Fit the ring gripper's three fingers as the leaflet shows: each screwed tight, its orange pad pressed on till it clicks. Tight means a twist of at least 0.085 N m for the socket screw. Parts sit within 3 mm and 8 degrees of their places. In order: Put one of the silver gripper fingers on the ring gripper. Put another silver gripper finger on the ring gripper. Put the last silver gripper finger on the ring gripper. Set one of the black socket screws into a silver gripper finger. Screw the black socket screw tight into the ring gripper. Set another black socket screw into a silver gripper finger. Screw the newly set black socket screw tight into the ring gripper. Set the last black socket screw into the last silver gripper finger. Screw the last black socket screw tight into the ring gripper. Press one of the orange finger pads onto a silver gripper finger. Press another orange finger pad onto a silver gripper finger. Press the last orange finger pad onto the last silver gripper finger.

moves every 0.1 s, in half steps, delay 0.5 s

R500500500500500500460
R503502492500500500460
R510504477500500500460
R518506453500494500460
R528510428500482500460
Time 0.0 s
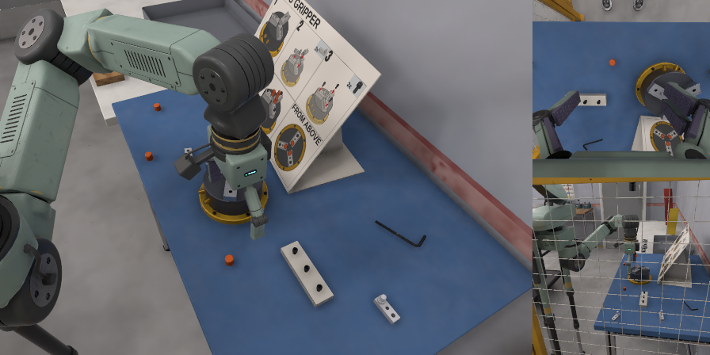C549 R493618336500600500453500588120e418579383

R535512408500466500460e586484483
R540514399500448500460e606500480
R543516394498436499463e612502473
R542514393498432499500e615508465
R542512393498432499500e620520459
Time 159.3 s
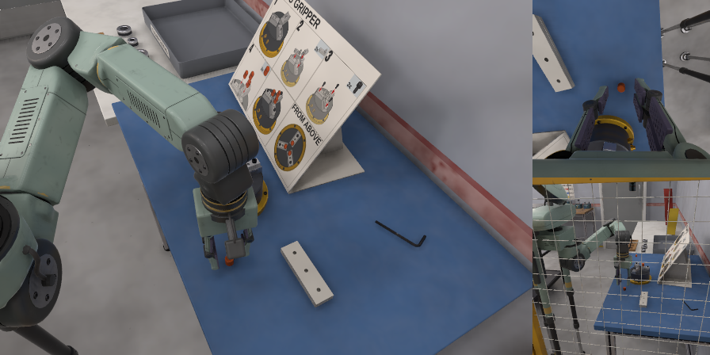C549 R489636326500600500403500476042e421583384

R499540502
R500528500
R500514500
R500504500
hold
hold
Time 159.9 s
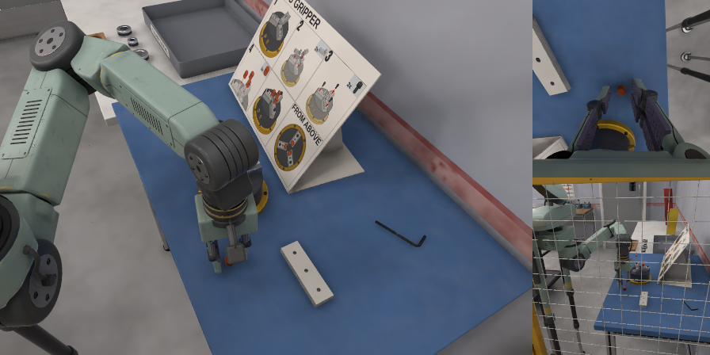C549 R489643326500600500403500476028e421586385

R500500500500500500472
hold
hold
hold
hold
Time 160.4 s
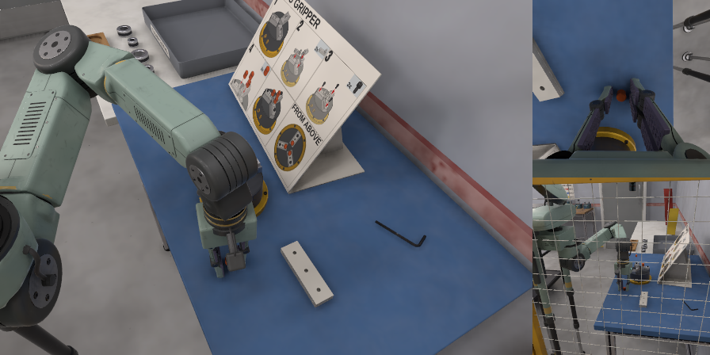C549 R489645326500600500403500476028e421587386

hold
hold
hold
hold
hold
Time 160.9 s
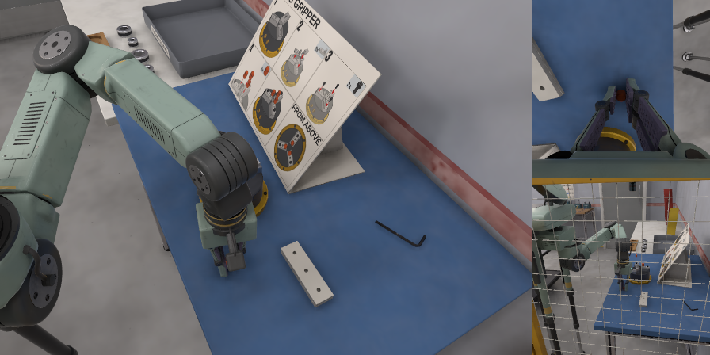C549 R489645326500600500403500476015e421587386

R500482500
R500462503
R499432514
R500410530
R501406558
R500416586
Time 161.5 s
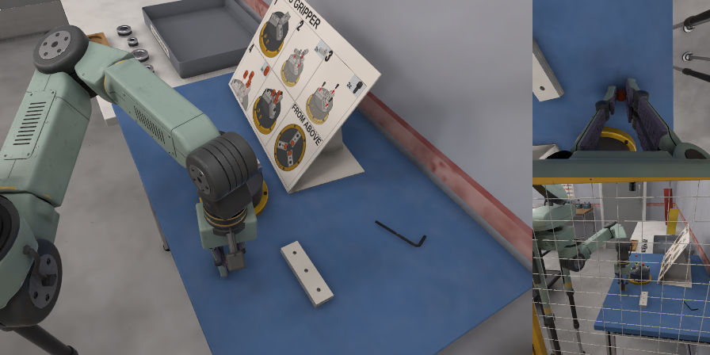C549 R489645326500600500403500476015e421587386

R498432607
R497452612e460506500
R497476599e457486490
R497496576e464482488
R499508544e479494494
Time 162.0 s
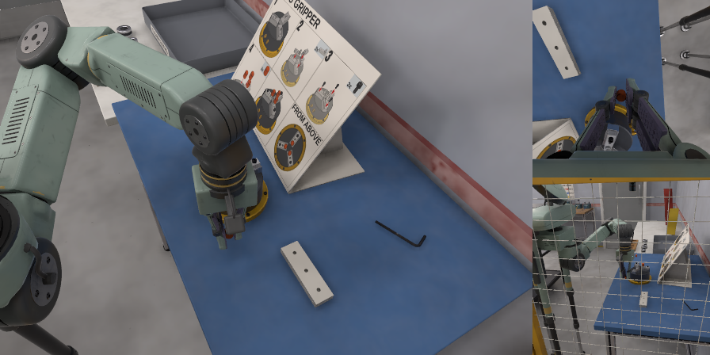C549 R489627333501600500403501476015e416582384

R501514518e492504501
R500510503500500500500
R500504500
hold
hold
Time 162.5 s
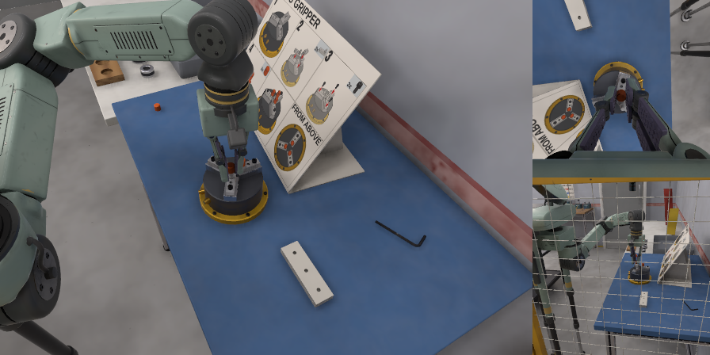C549 R488616359500600500403500476015e405581383

hold
R500508500
R500514500
R500516500
R500512500
R500512500
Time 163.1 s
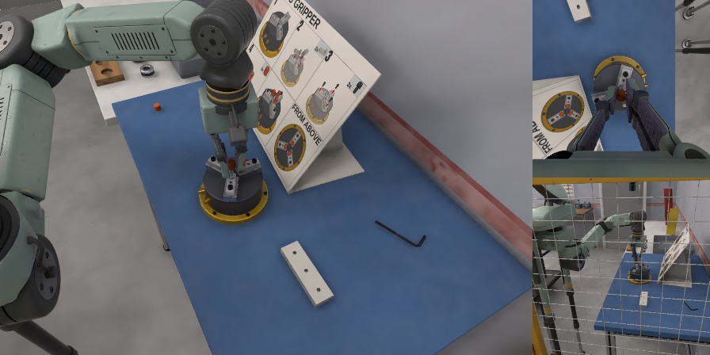C549 R488618360500600500403500476015e404582383

R500516500
R500516500
R500514500
R500514500
R500518500
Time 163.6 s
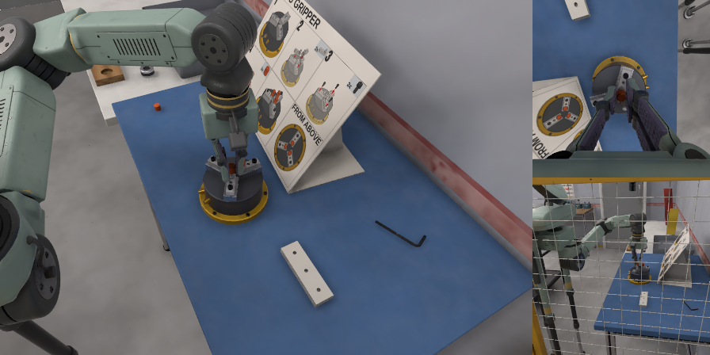C549 R488621360500600500403500476015e404583383

hold
hold
R502510501
R500504500
R500500500
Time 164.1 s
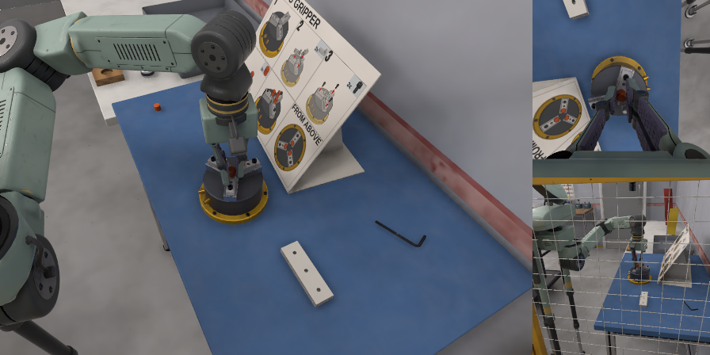C549 R488623360500600500403500476015e404584384

R500496500
hold
hold
R500500500
hold
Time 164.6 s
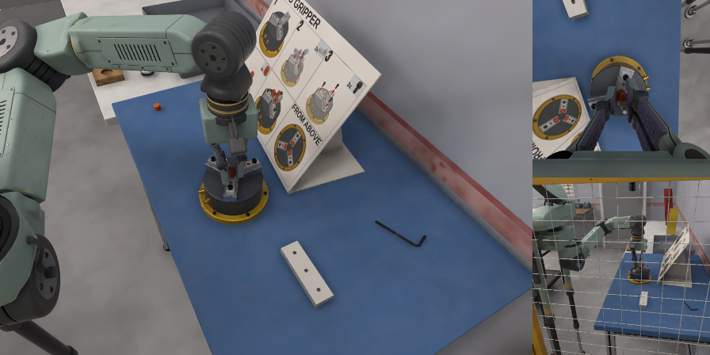C549 R488623360500600500403500476015e404584384

hold
hold
R500500500500500500510
R500500500500500500506
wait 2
R500492500
R499476502
R490462513500498500521
R472460539500496500500
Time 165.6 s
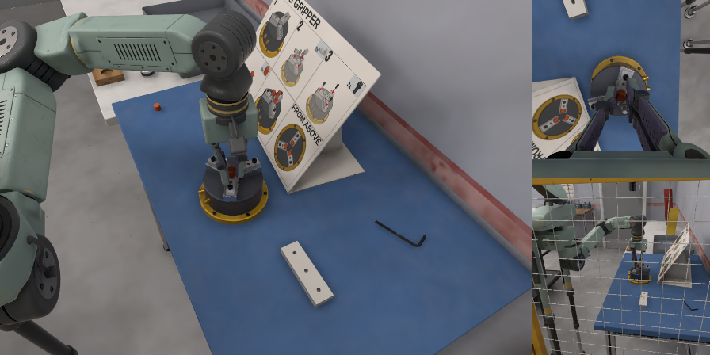C549 R488623360500600500403500476019e404584384

R453470567500492500500e443488482
R437492588500486500500e422486473
R429508599500480500500e420504476
R426518602500480500500e431520482
R425522604502480501500e434500472
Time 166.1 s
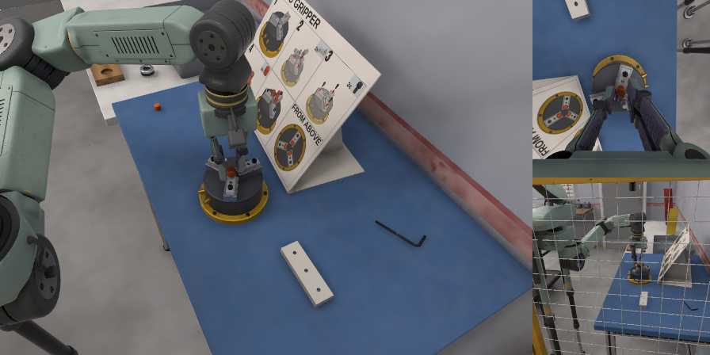C549 R487619361500600500403500475021e403583383

R428520601502480501500e443490469
R425518604502478501500e454502477
R425520604500480500500
R428520601502480501500
R426520602502480501500
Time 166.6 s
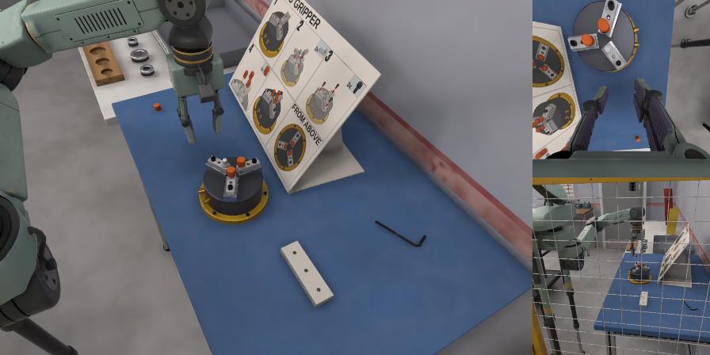C549 R471617384501600499407500462042e385583378

R429522599502480501500
R426532602502480501500
R435538591502482501500
R454546566
R474548540503496500500
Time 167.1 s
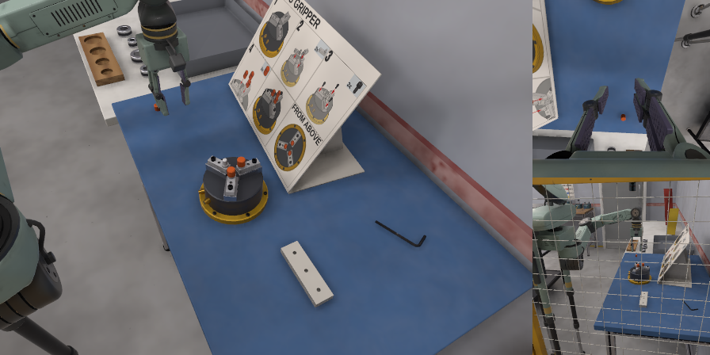C549 R451622412500600499416500446042e373585373

R491536518504498501500
R498520506
hold
R501502498500500500500
hold
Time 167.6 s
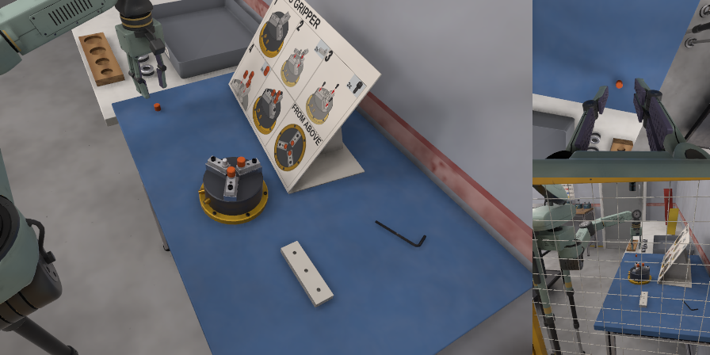C549 R434631435500600498425499434042e372591374

R500500500
hold
hold
R502514501500500500486
R502530501
R502540501
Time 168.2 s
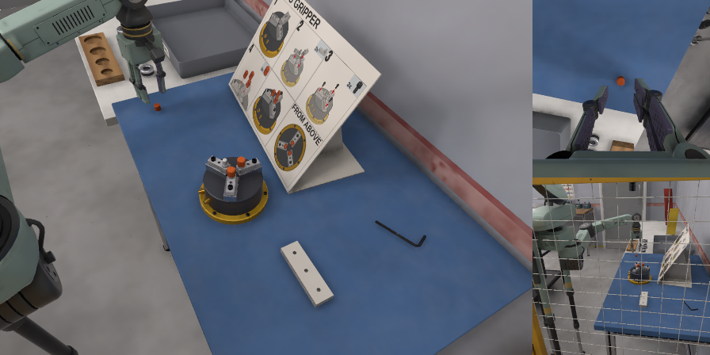C549 R433636438500600500426500433042e371594374

R500540500
R500530500
R499516502
hold
hold
R501500498500500500472
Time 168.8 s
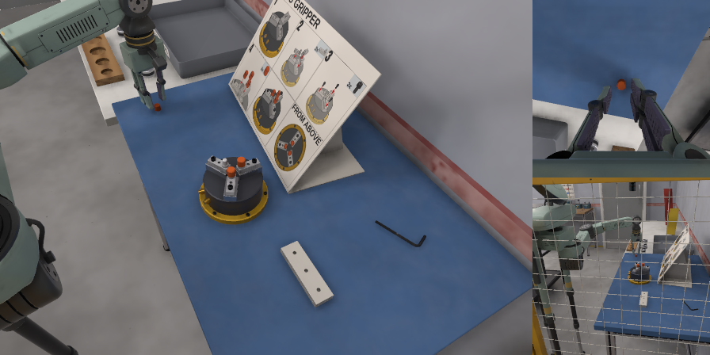C549 R433642438500600500426500433028e371596375

hold
hold
hold
hold
hold
hold
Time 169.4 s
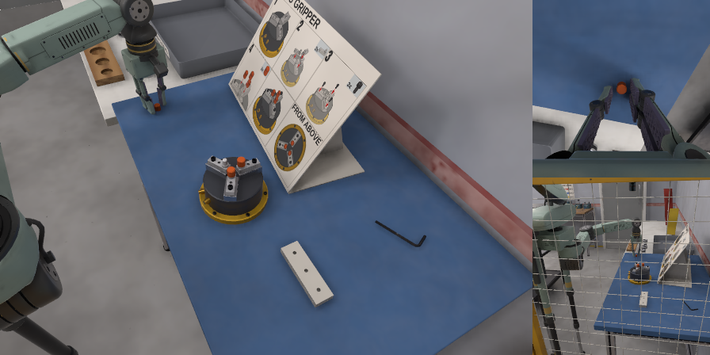C549 R433646438500600500426500433028e370599375

hold
hold
hold
R500484500
R501464498
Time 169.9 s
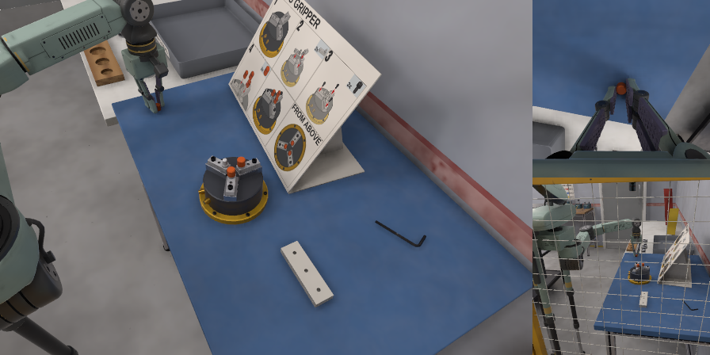C549 R433646438500600500426500433015e370599375

R509438489
R518420476
R535416451
R552432429
R563454415
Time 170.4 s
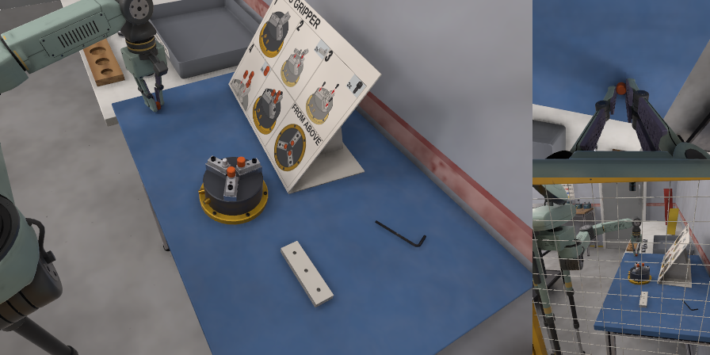C549 R433643438500600500426500433015e370598375

R570470405
R573478402
R572480404
R570480405
R573482405e533468503
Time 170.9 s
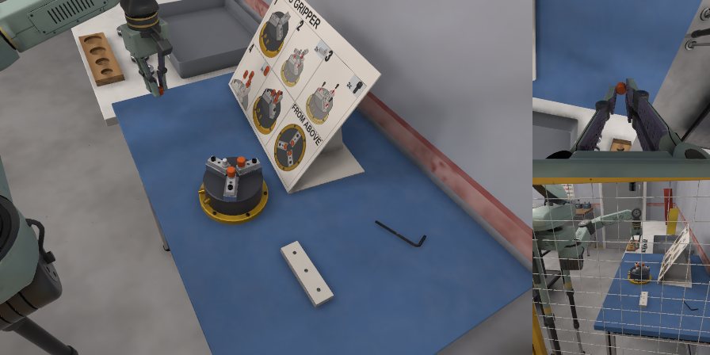C549 R442625426500600501426500433015e372588373

R576482402e541466506
R573482402e549482515
R572484404e557498524
R568490408e561496522
R558502424
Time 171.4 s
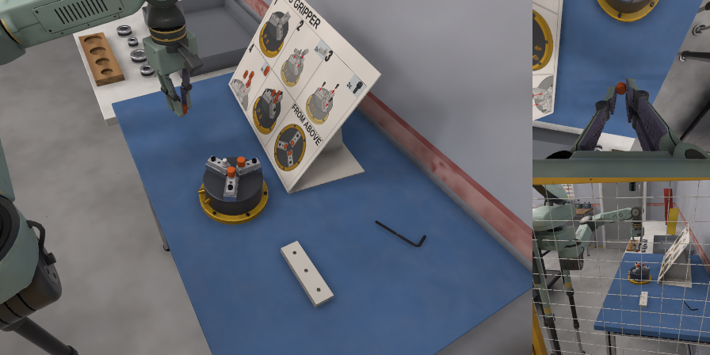C549 R461618400500600501426500433015e377581373

R541514446
R522520471
R507516490
R501508498
hold
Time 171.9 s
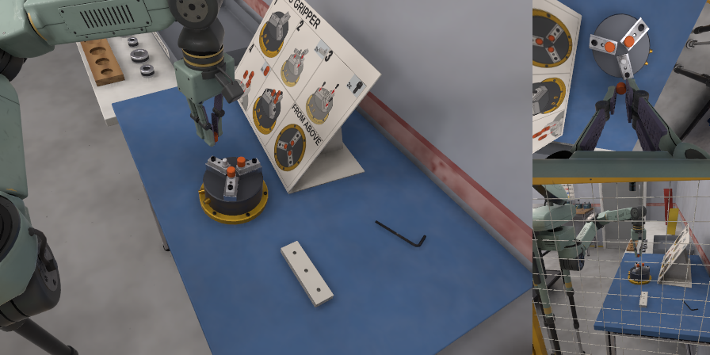C549 R479615375500600500426500433015e390576377

hold
hold
hold
R499508502
R499514502
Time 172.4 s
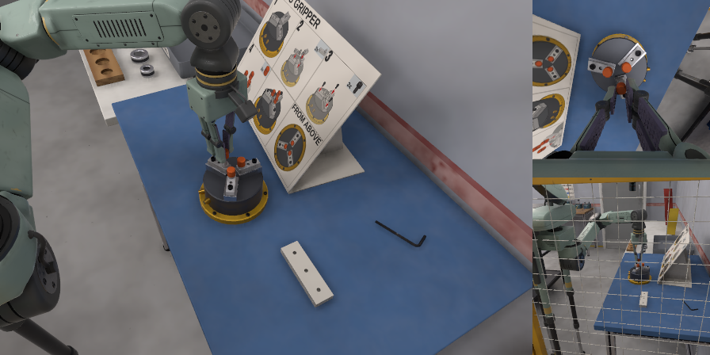C549 R483618370500600500426500433015e395576378

R500516500
R500514500
R500512500
R500514500
R500514500
R500514500
R500514500
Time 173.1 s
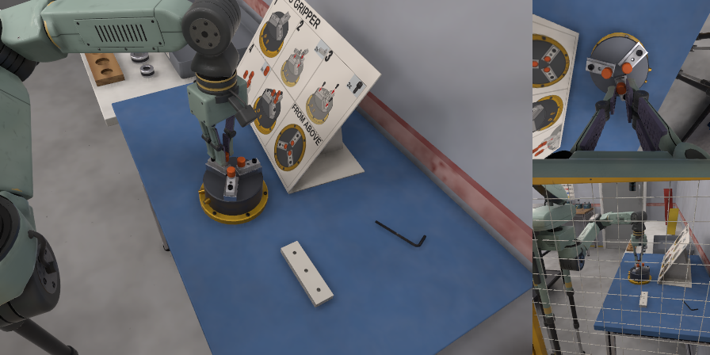C549 R483621370500600500426500433015e395577379

R500518500
hold
hold
R500510500
R500504500
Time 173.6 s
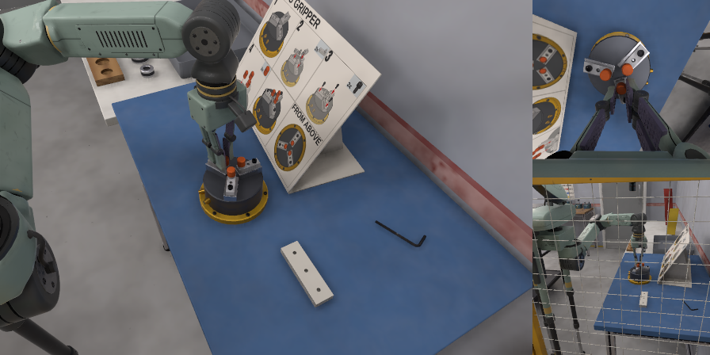C549 R483623370501600500426500433015e395578379

R501500498
R501496498
hold
hold
R500500500
hold
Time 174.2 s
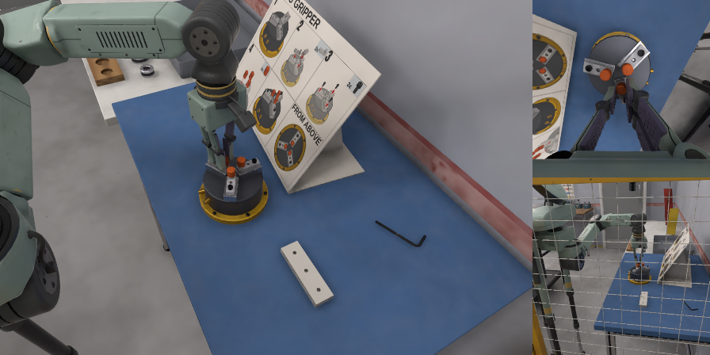C549 R483623370500600500426500433015e394578379

hold
hold
R500500500500500500510
R500500500500500500506
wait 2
R500494500
R500480500
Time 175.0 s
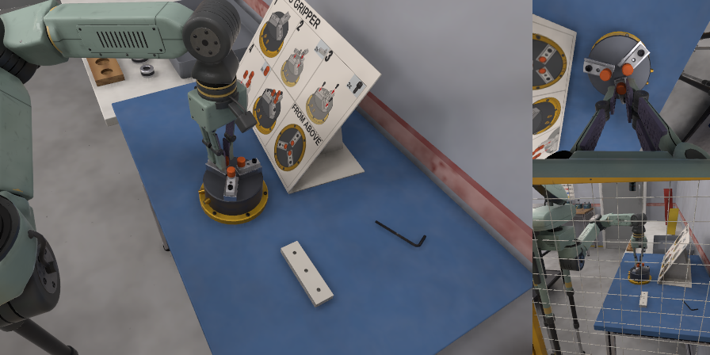C549 R483623370500600500426500433015e395578379

R500458497
R493432492e508482493
R483418479500500500540e505490496
R465422460500500500540e492492494
R453436449500500500540e485498493
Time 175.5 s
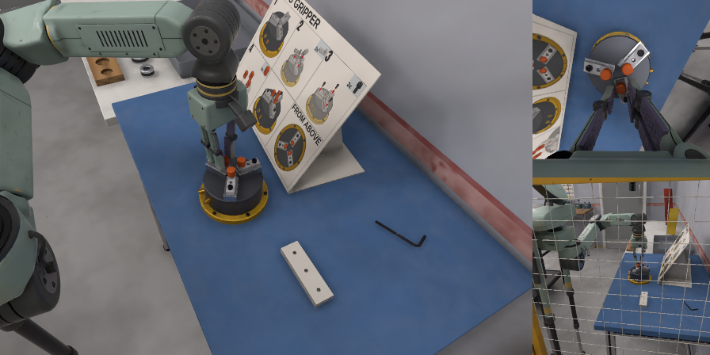C549 R483622370500600500426500433021e395578379

R454460452500500503540e480498493
R464480465500500503537
R479492479499500502500
R489498489
hold
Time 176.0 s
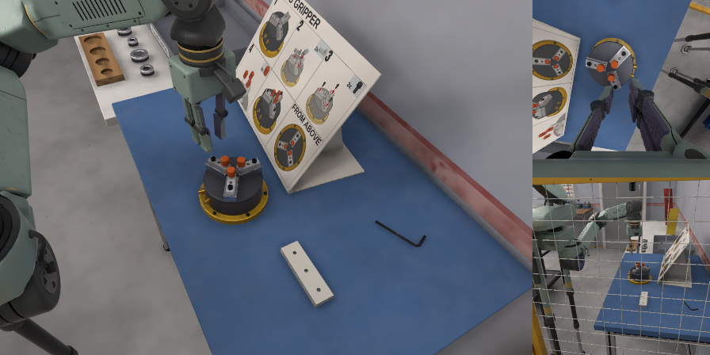C549 R477603362501600500426501433033e393575377

hold
R500500500
hold
hold
hold
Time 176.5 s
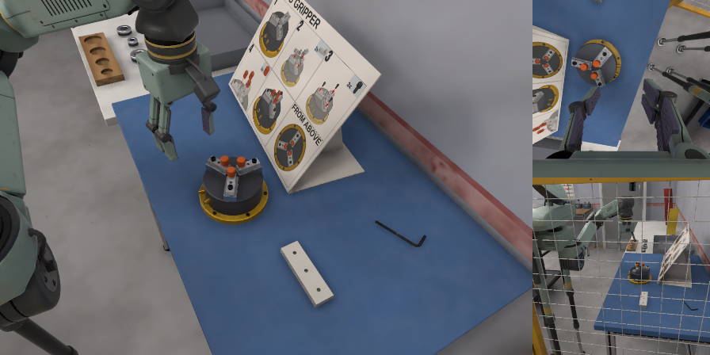C549 R471600357500600500426500433070e390574376

hold
hold
hold
hold
hold
